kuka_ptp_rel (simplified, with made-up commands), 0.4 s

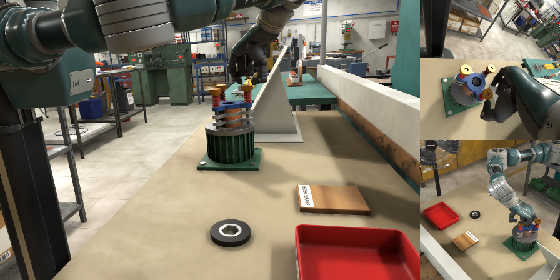R joints 92 32 -81 74 126 -96 -80, 533 -60 182, -1 0 -100, -62 79 0, 21, tips 17 22 106, 17 73 108, 6 43 74, -10 40 66, -22 39 60. Torso joints 608. Base. Camera 484 -772 264, -6 96 -28, 100 5 -7

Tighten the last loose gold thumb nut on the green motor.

PTP_REL {A1 -1.68, A2 0.10, A3 -0.16, A4 0.53, A5 -1.12, A6 1.25, A7 -0.63}
GRIP(16.2)
SET_thumb({thumb_x 0.0, thumb_y 3.9, thumb_z -0.5})
SET_index({index_x 0.4, index_y -5.6, index_z -0.3})
SET_ring({ring_x 0.1, ring_y -1.2, ring_z 0.4})
